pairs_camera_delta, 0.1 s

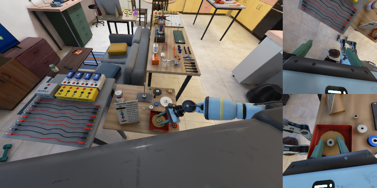R 123 174 635, -73 49 48, -17 -80 57, 44. L -458 29 153, 0 58 82, 99 -13 10, 110. Base. Head -9 55. Camera 651, 0 -57 -82

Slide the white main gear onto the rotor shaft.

R: position x=+0 y=-4 z=-4 rotation rx=+0.0 ry=+0.1 rz=+0.0 | L: position x=+0 y=+0 z=+0 | base forward=+0 left=+0 turn_left=+0.0
